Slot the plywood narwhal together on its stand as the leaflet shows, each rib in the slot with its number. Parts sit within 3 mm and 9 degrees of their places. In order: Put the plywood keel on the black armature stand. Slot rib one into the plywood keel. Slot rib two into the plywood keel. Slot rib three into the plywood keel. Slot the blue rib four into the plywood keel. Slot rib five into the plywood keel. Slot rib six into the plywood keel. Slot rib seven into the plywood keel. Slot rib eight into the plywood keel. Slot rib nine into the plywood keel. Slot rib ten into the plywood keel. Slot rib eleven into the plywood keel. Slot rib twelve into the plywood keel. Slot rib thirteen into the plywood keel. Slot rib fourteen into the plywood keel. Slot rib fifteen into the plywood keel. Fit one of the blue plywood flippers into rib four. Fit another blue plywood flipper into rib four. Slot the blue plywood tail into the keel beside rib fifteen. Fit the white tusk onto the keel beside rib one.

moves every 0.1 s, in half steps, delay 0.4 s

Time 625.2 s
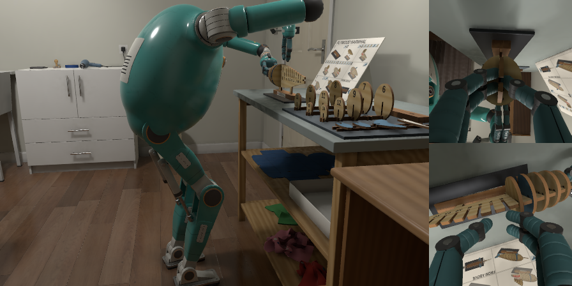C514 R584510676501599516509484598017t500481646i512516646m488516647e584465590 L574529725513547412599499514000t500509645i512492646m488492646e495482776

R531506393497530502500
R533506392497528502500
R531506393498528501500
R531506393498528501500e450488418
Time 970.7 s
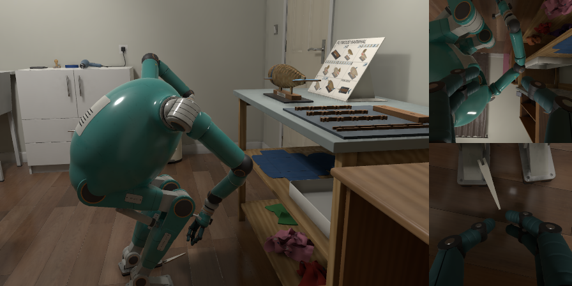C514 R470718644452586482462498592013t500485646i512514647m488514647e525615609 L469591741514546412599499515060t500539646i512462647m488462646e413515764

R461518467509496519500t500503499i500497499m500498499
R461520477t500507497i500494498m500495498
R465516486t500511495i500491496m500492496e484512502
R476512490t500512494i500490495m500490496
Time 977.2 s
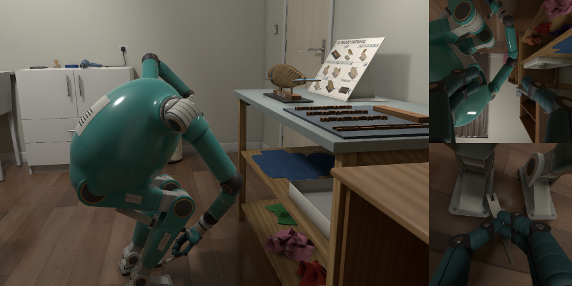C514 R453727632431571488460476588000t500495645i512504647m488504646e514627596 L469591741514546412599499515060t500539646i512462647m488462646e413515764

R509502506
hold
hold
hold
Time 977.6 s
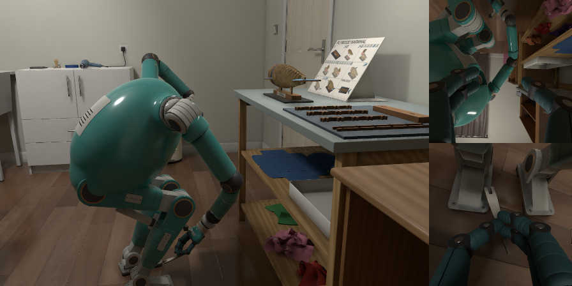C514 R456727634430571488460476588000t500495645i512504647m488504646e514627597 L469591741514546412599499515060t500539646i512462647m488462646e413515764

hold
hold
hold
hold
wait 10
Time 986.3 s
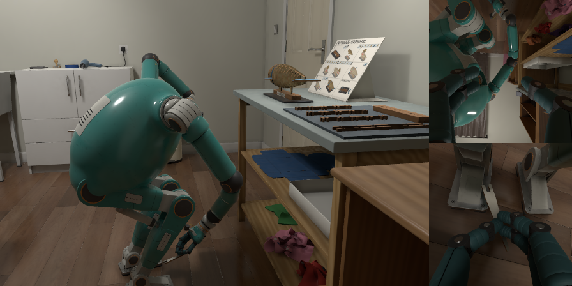C514 R456727635431571488460476588000t500495645i512504647m488504646e514627598 L469591741514546412599499515060t500539646i512462647m488462646e413515764

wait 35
R504492502502498499500
R508486507503494498500t500501499i500499499m500501500
R508488507507484492500t500497500i500503499m500503500
R504494505512474489500t500494501i500506500m500506501
R502496506513470488500t500494501i500506501m500506501
R502498506513468488500i500505501e510484535
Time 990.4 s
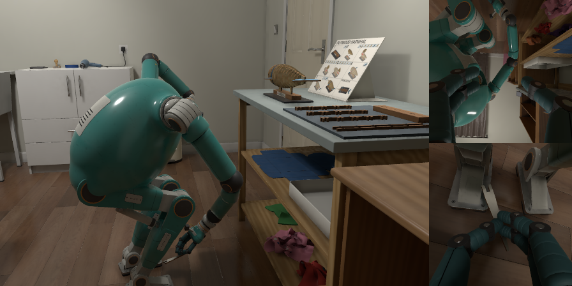C514 R457725635431572488459475588000t500495645i512504647m488504646e516626598 L469591741514546412599499515060t500539646i512462647m488462646e413515764

R503498508513468488500
R504498505515470487500
R502498503515470487500
R502498506513470488500
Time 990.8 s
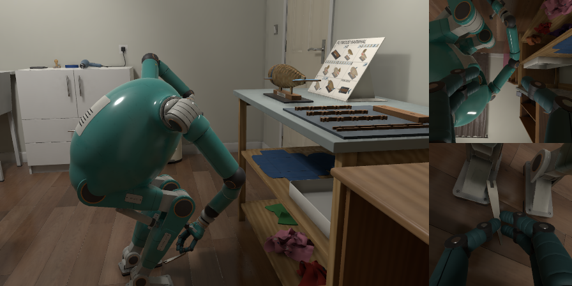C514 R458724636438577483444472578000t500491645i512508646m488508647e517624601 L469591741514546412599499515060t500539646i512462647m488462646e413515764

R502498506513470488500
R502498503512470486500
R501500504513470488500
R500502503512474489500e497490527
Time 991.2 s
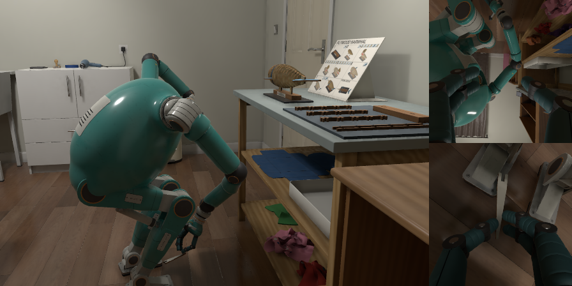C514 R459724637453585479423471557005t500489646i512510647m488510647e519620609 L469591741514546412599499515060t500539646i512462647m488462646e413515764

R492506496507482492500
R490508493
R491506491
R498502497502500499500
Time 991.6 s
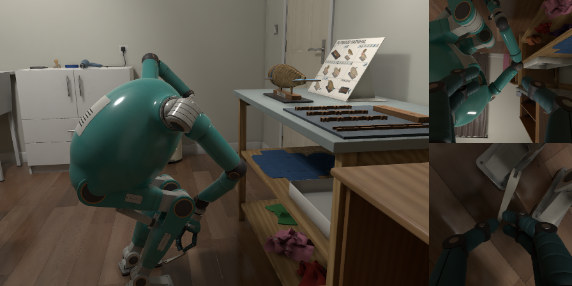C514 R460724638464591478411474538005t500489646i512511647m488511647e519619613 L469591741514546412599499515060t500539646i512462647m488462646e413515764

hold
hold
hold
R502502499494500495500
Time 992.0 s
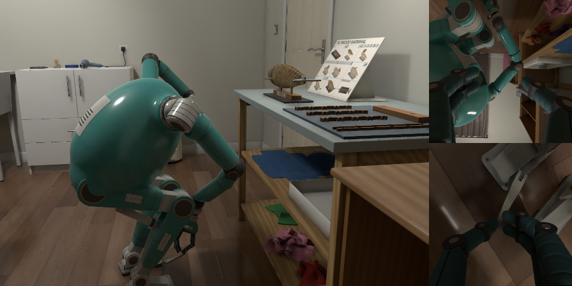C514 R458725637469593478408476530005t500489646i512511647m488511647e518619616 L469591741514546412599499515060t500539646i512462647m488462646e413515764

R502504499489500491500
R502506499
hold
R500504500
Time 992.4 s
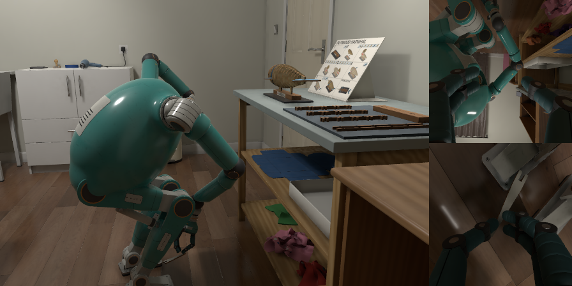C514 R458725637469593479407476530005t500489646i512511647m488511647e518619615 L469591741514546412599499515060t500539646i512462647m488462646e413515764

R500506500
R500506500
hold
hold
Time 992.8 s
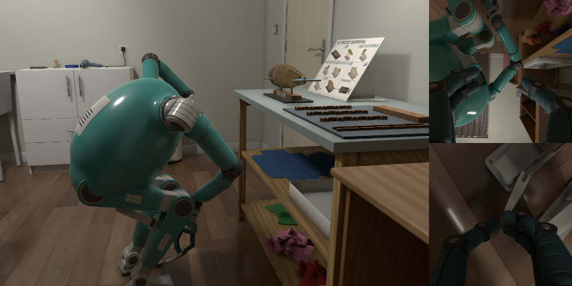C514 R459726636473593474407482531005t500489646i512511647m488511647e516620618 L469591741514546412599499515060t500539646i512462647m488462646e413515764

Rt500505500i500495500m500495500
Rm500494500
Rt500505500i500494500
Rt500503499i500497499m500497499
Rt500506498i500495498m500495498
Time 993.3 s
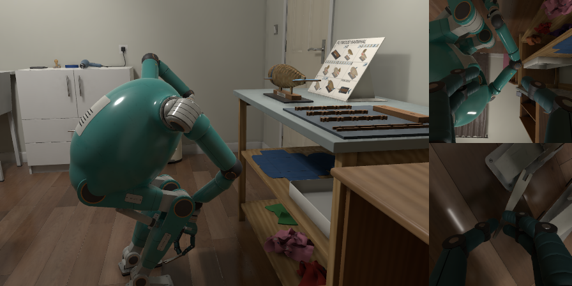C514 R459727636473593474407482531005t500489646i512510647m488510647e515620617 L469591741514546412599499515060t500539646i512462647m488462646e413515764

hold
Ri500496498
Rt500502499i500498499m500498499
hold
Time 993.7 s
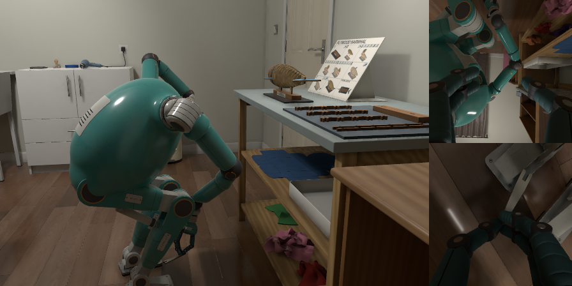C514 R459727636473593474407482531000t500495645i512504646m488504646e515620617 L469591741514546412599499515060t500539646i512462647m488462646e413515764

hold
hold
hold
hold
R501500502t500502499m500499499
R502498503t500498500i500502500m500502500
Rt500493500i500506500m500506500
Rt500492500i500507500m500507500
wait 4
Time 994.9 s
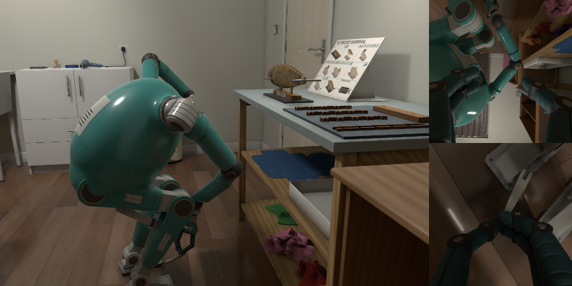C514 R459727637473593474407481531000t500492645i512507646m488507646e515620618 L469591741514546412599499515060t500539646i512462647m488462646e413515764

hold
hold
R499502498
R499504498
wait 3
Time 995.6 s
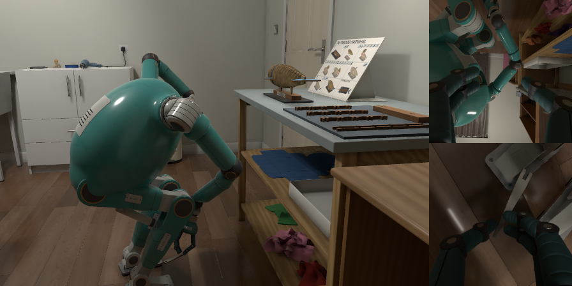C514 R459727637473593474407482531008t500487645i512511646m488512646e515620618 L469591741514546412599499515060t500539646i512462647m488462646e413515764

R505486506t500491500i500510500m500509500
R510474510500498500500t500483500i500518500m500518500
R512476513505486504500t500476500i500525500m500525500
R511486515510474510500t500473500i500528500m500528500
R512490516514468512500t500472500i500529500m500529500
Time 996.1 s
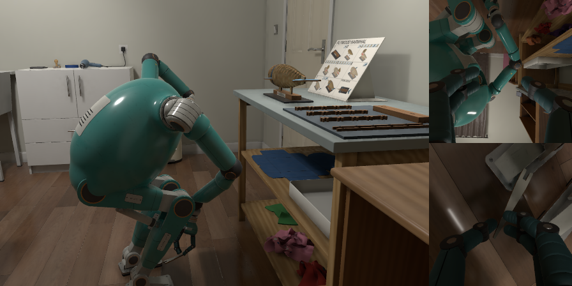C514 R459727637473593474407481531008t500487645i512512646m488512646e516620618 L469591741514546412599499515060t500539646i512462647m488462646e413515764

R513492518514468512500t500471500i500527500m500527500
R511492519514468512500t500471500i500529500m500529500
R513492518514468512500t500479500i500520500m500520500
R513492518514468512500t500489500
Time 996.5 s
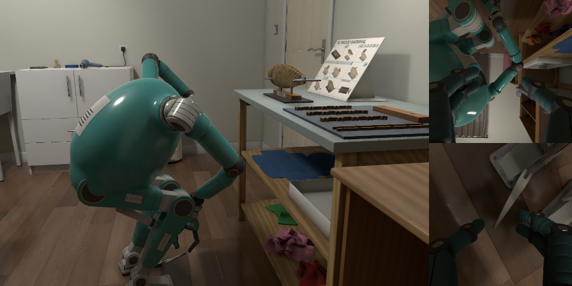C514 R461723640472593475405476517061t500460646i512538647m488538647e519616619 L469591741514546412599499515060t500539646i512462647m488462646e413515764

R513492518514468512500t500495500i500506500m500506500
R512492516513468511500t500496499e505488511
R512492516513468511500t500498500i500502500m500502500e505488511
R511492519514468512500e505492506
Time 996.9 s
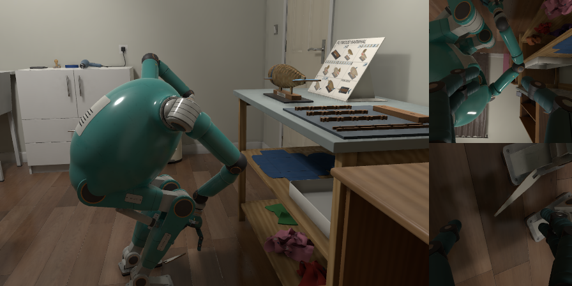C514 R464721644469593478406467491124t500428646i512570647m488570647e521614620 L469591741514546412599499515060t500539646i512462647m488462646e413515764

R513494518514468512500e505494504
R513494518514468512500
R512492516513468511500
R509494513511474509500
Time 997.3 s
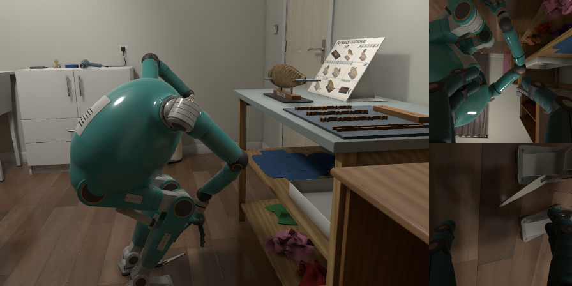C514 R466720647467592479413462469126t500424645i512574647m488574647e522612621 L469591741514546412599499515060t500539646i512462647m488462646e413515764

R507496510508482507500
R504498505504490505500
hold
hold
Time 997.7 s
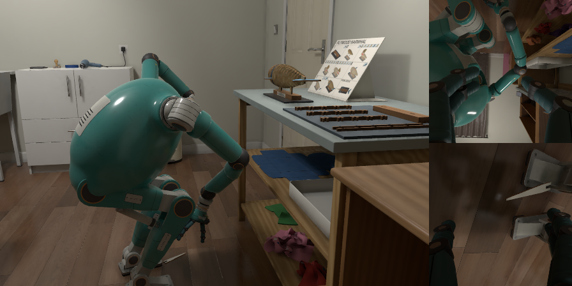C514 R469718651463591480427458445126t500425646i512574647m488574647e523611622 L469591741514546412599499515060t500539646i512462647m488462646e413515764

hold
hold
R501520502502500496500
R501540502504502495500
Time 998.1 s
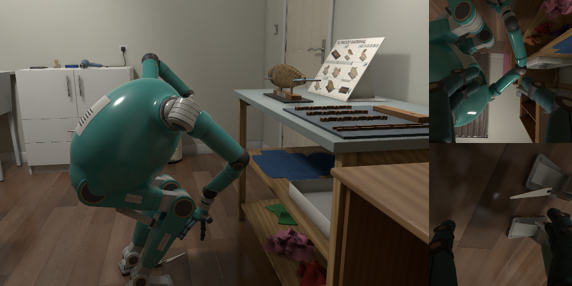C514 R470717652462590480434458438126t500425646i512574647m488574647e523611622 L469591741514546412599499515060t500539646i512462647m488462646e413515764

R498554497504502495500
R492556493504500495500
R489546491
R489532491502500499500
R494516495
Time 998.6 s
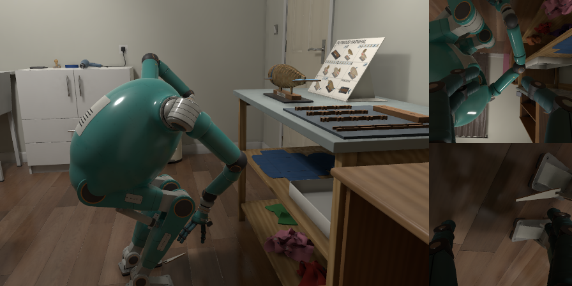C514 R470725652464592482432461437126t500425646i512574647m488574647e519615621 L469591741514546412599499515060t500539646i512462647m488462646e413515764

hold
hold
hold
R500502497
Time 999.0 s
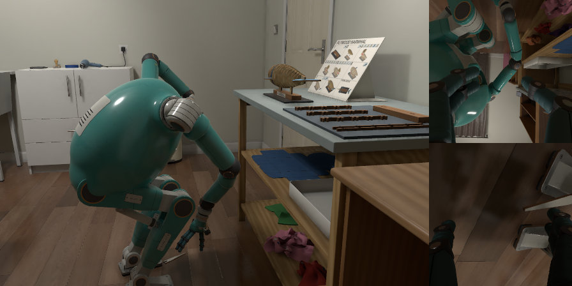C514 R468732650465592483432462437126t500425646i512574647m488574647e513620620 L469591741514546412599499515060t500539646i512462647m488462646e413515764

R504506495e500498503
R504508495
hold
R500504500
R500504500
hold
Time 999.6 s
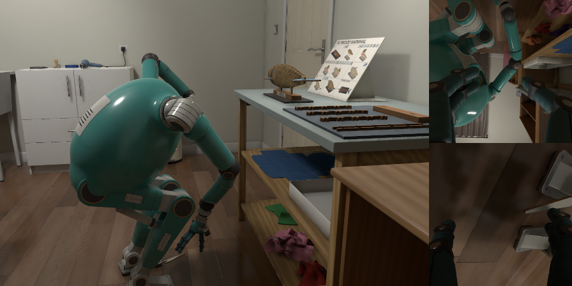C514 R468733650465592483432463437126t500425646i512574647m488574647e513620620 L469591741514546412599499515060t500539646i512462647m488462646e413515764

R500504500
hold
R500504500
hold
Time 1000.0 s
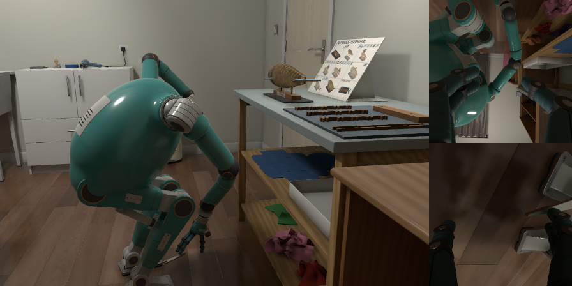C514 R468734650465592483432463437126t500425646i512574647m488574647e512621620 L469591741514546412599499515060t500539646i512462647m488462646e413515764

R498502501
hold
R500502500
hold
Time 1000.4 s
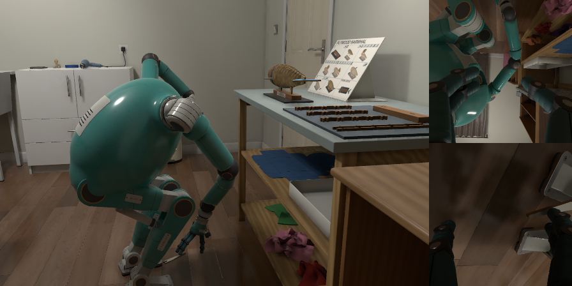C514 R468734650465592483432463437126t500425646i512574647m488574647e512621620 L469591741514546412599499515060t500539646i512462647m488462646e413515764

R500502500
hold
hold
hold
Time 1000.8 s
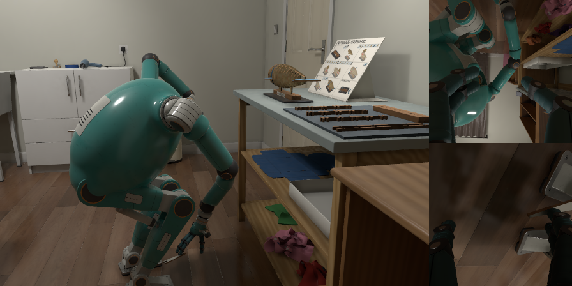C514 R468735650465592483432463437126t500425646i512574647m488574647e511622620 L469591741514546412599499515060t500539646i512462647m488462646e413515764

hold
R503502500
R505502504
R506500505
R508500507i500499500
R509500509
R509500509
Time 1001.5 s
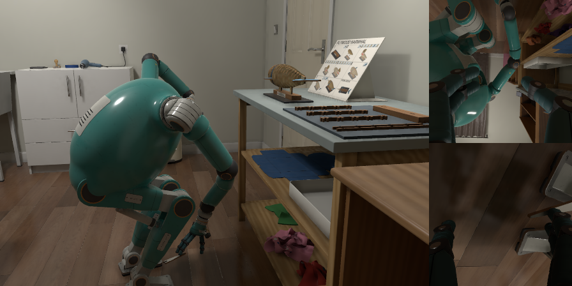C514 R469735650465592483432463437126t500425646i512575647m488574647e511622620 L469591741514546412599499515060t500539646i512462647m488462646e413515764

R509500509
R508500507
R508502507
R509502509
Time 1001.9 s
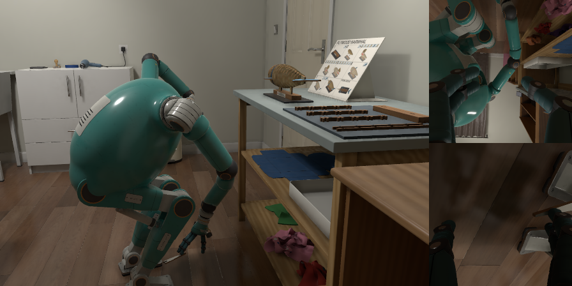C514 R470735652465592483432463437126t500425646i512574646m488574647e510622621 L469591741514546412599499515060t500539646i512462647m488462646e413515764

R508500507
R505500504
hold
hold
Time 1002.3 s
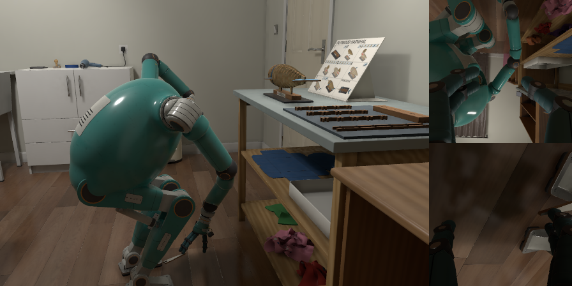C514 R472735653465592483432463437126t500425646i512574646m488574647e510622621 L469591741514546412599499515060t500539646i512462647m488462646e413515764

Ri500499501
hold
R494496499
R489494498
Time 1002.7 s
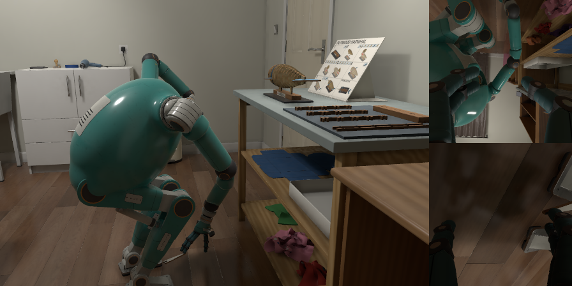C514 R473735654465592483432463437126t500425646i512575646m488574647e510622621 L469591741514546412599499515060t500539646i512462647m488462646e413515764

R476496495
R465498493
R471502494
R483504497
R494504499
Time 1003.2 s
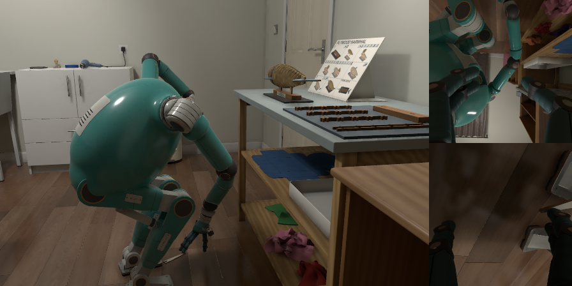C514 R470734653465592483432463437126t500425646i512574647m488574647e510622621 L469591741514546412599499515060t500539646i512462647m488462646e413515764

R499504498
R500504500
hold
hold
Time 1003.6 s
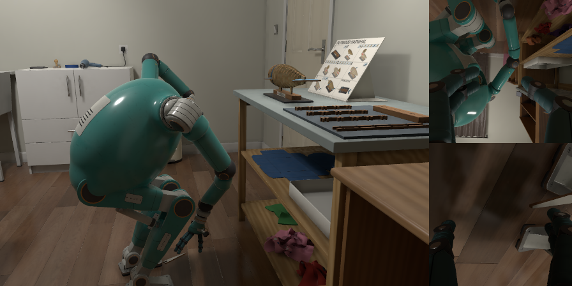C514 R466735653465592483432463437126t500425646i512574647m488574647e509622622 L469591741514546412599499515060t500539646i512462647m488462646e413515764

hold
R503500498
R505500496
R509500496
R512500499
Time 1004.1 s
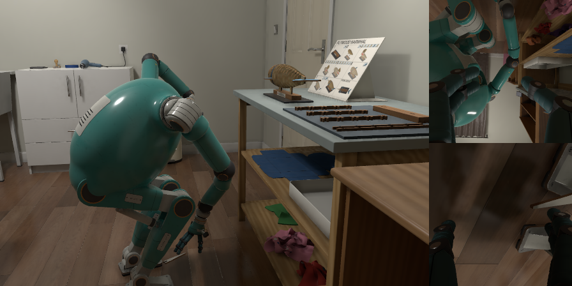C514 R466735653465592483432463437126t500425646i512574647m488574647e508623621 L469591741514546412599499515060t500539646i512462647m488462646e413515764

R514500499
R514500499
R514500499
R513500501e508494504
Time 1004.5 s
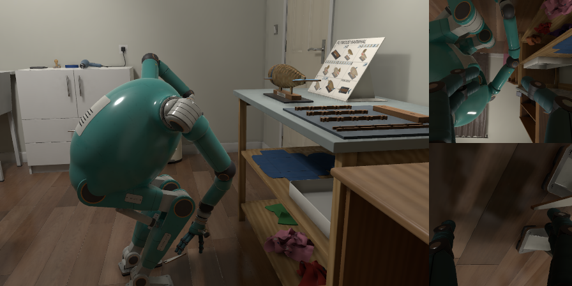C514 R468735652465592483432463437126t500425646i512574647m488574647e509623621 L469591741514546412599499515060t500539646i512462647m488462646e413515764

R514500499e508494504
R513500498e506496498
R513500498
R513500501
